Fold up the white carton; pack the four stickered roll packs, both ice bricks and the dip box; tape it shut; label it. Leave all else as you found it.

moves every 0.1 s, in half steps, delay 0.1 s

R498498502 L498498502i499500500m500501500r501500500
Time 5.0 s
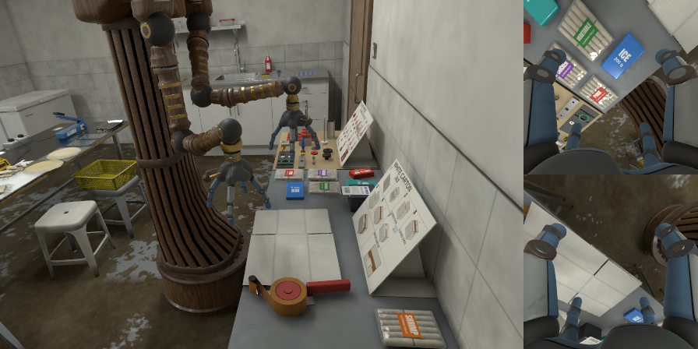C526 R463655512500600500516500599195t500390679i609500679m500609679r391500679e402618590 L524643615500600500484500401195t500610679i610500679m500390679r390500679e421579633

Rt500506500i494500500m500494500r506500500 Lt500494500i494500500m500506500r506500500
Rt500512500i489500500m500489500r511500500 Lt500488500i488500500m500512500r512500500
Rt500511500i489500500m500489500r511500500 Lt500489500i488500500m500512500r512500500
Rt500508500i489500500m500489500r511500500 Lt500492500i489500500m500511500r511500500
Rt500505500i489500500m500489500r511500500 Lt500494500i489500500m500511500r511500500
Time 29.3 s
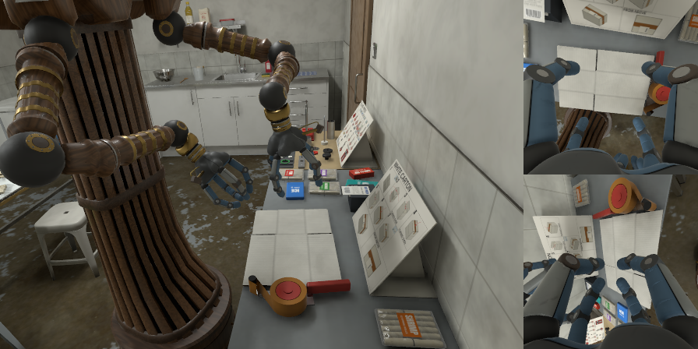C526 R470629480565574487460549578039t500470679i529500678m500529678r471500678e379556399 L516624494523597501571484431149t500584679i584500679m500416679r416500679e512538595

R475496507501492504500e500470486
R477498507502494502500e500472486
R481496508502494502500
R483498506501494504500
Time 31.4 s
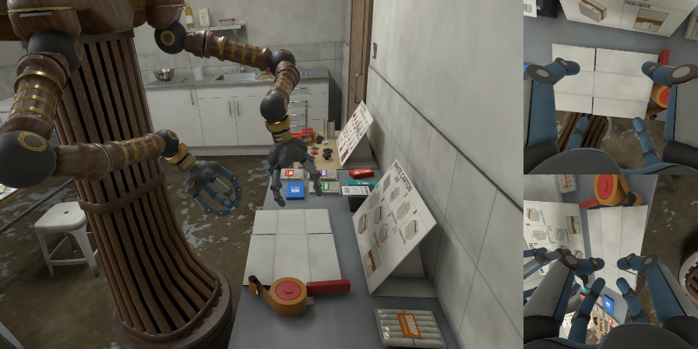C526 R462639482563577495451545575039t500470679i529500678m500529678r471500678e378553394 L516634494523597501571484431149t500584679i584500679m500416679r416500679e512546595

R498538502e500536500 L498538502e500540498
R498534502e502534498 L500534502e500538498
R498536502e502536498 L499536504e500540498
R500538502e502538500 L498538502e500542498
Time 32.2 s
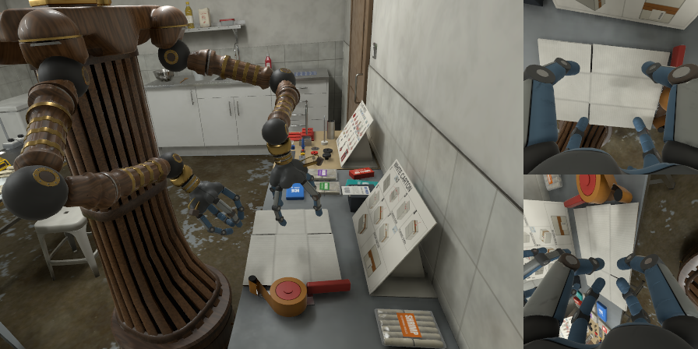C526 R462657482563577495451545575039t500470679i529500678m500529678r471500678e378571395 L517652494523597501571484431149t500584679i584500679m500416679r416500679e511564595

R500540502e502540500 L498540502e500544498
R500540502e502540500 L500540502e500542498
R498540502e502540500 L500538502e500542498
R497540504e502540500 L498540502e500544498
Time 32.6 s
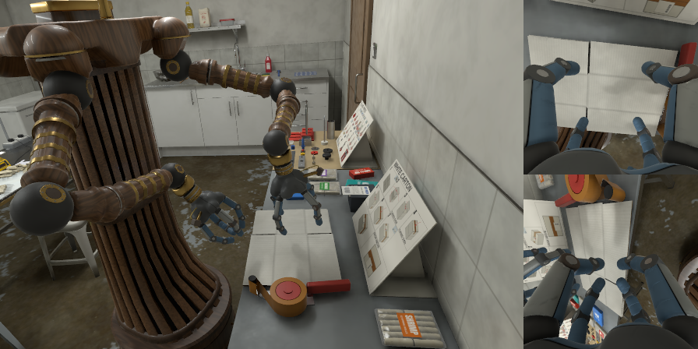C526 R462666482563577495451545575039t500470679i529500678m500529678r471500678e378581394 L517661494523597501571484431149t500584679i584500679m500416679r416500679e511573595

R498538502e502538500 L498540502e500542498
R500536502e502538498 L498536502e500540500
R500530502e502534498 L500530502e500538500
R498520502e502524498 L500520502e500528500
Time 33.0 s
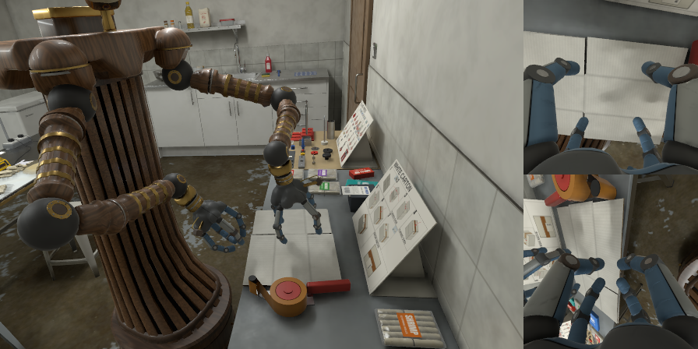C526 R462675482563577495451545575039t500470679i529500678m500529678r471500678e378590394 L516670494523597501571484431149t500584679i584500679m500416679r416500679e512582595

R498510502e502512498 L497508504
Re502502500
hold
L500500502
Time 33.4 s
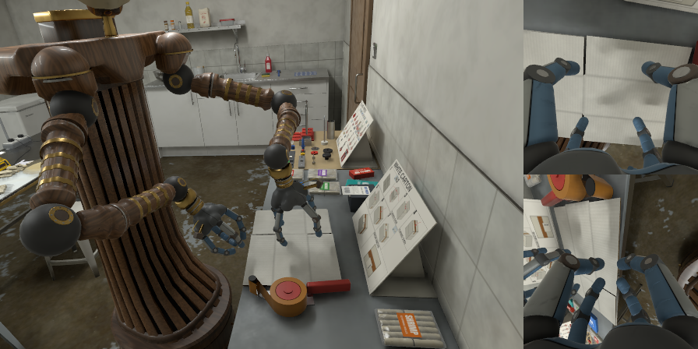C526 R461676482563577495451545575039t500470679i529500678m500529678r471500678e378593394 L516672494523597501571484431149t500584679i584500679m500416679r416500679e512586596

hold
R500500502
R508522503500500502500 L500528502
R520552505 L504568503498500500500
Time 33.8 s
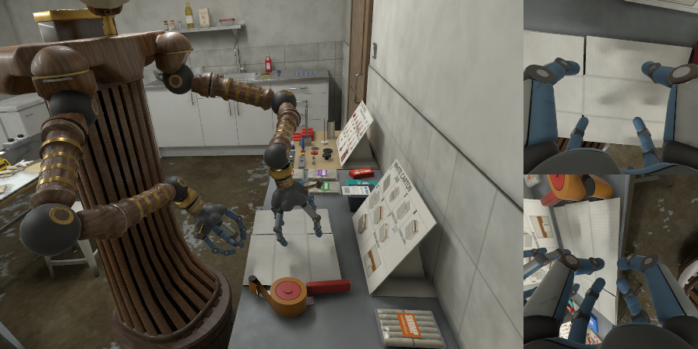C526 R462677482563578495451545575039t500470679i529500678m500529678r471500678e378593394 L517672494523597501571484431149t500584679i584500679m500416679r416500679e512586595

R528556504 L504572503
R530542502 L502548502
R524522499 L498524502
R516506500
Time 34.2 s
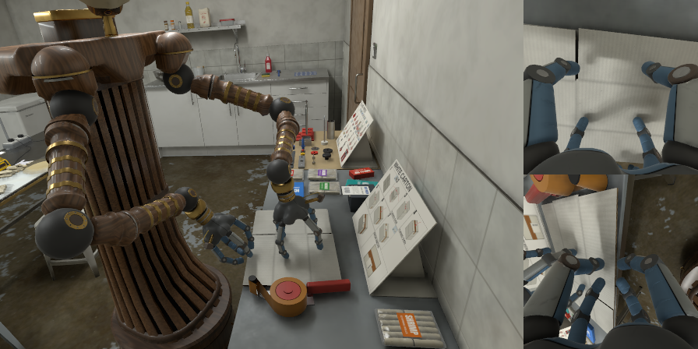C526 R468688483562578495450544575039t500470679i529500678m500529678r471500678e382598398 L517685494522598501571484431149t500584679i584500679m500416679r416500679e509593595

R508498501
hold
R502492500 Lm499498500r498499500
R502482502500500498500
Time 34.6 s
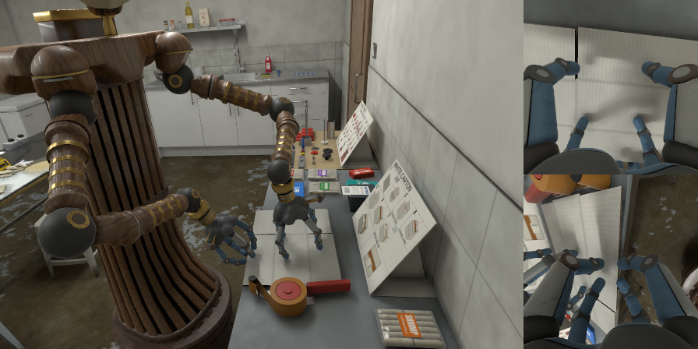C526 R470688483562578495450544575039t500470679i530500679m500530679r471500678e383599398 L517685494522598501571485431148t500584679i584500679m501417679r416501679e509593595

R502474502501500494500 Lr498498500
R504468501499500494500
R508462501499500494500
R512458502499500492500 Lm498497501r497498500
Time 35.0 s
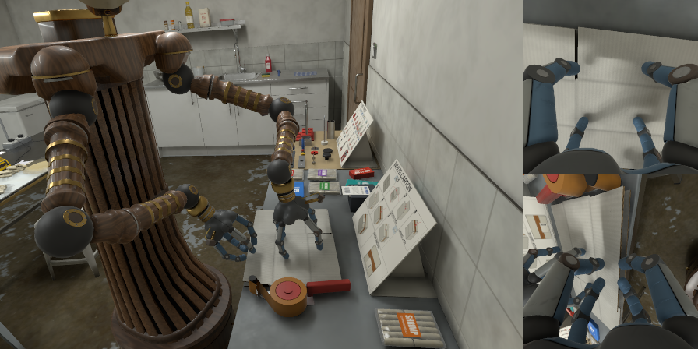C526 R471682483565576495452546575041t500470679i532502679m502531679r471500678e383597397 L517685494522598500571485431148t500584679i584500679m501416679r416501679e509593595

R518454500499500490500i497497499m496497499
R524454499499500490500i496496499
R529460498499500490500i495496499m495496499 Lm498496500
R530464500499500490500i495495498m494495498
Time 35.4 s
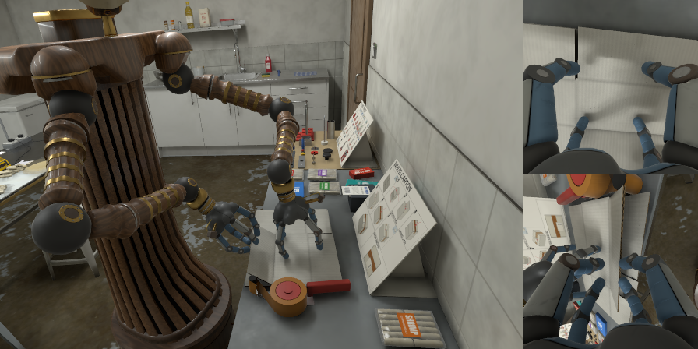C526 R475673482569572495455549574042t500470679i532502680m503532680r471500678e383594396 L517685494521598501571485431147t500584679i584500679m501417679r416500679e509593595

R530468500499500492500i495496498 Lm497495500
R528476500499500492500i495496498m494496498 Lr497498500
R520484501i495497498
R508492501m495496499 Lm497494499
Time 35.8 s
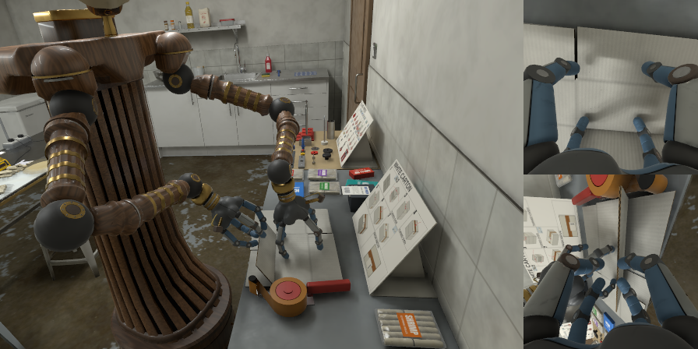C526 R481668482573568495457552574040t500470679i530499679m500530679r471500678e385592396 L517685494522598501571485431148t500584679i584500679m501417679r415500679e509593595

R492504503500500500500
R473518505499500504500 Lm497493499
R463530505501500508500
R463538505501500510500i498500499m498498499
